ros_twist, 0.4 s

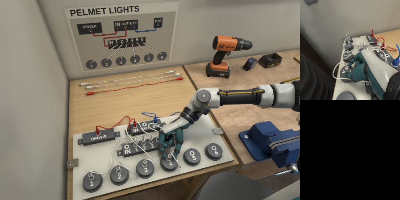R 261 -211 59, -32 70 -64, 89 45 4, 9, tips 15 29 125, 16 64 125, 6 43 74, -10 40 66, -21 39 59. Base. Camera 198 94 677, 30 -60 -74, -87 -49 4

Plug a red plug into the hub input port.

twist: {linear: {x: 0.036, y: -0.075, z: 0.104}, angular: {x: -0.13, y: 0.15, z: 0.07}}
gripper: {position: 0.009}
thumb: {thumb_x: 0.000, thumb_y: 0.000, thumb_z: 0.000}
index: {index_x: 0.000, index_y: 0.000, index_z: 0.000}
middle: {middle_x: 0.000, middle_y: 0.000, middle_z: 0.000}
ring: {ring_x: 0.000, ring_y: 0.000, ring_z: 0.000}
little: {little_x: 0.000, little_y: 0.000, little_z: 0.000}
cmd_vel: {linear: {x: 0.000, y: 0.000}, angular: {z: 0.000}}
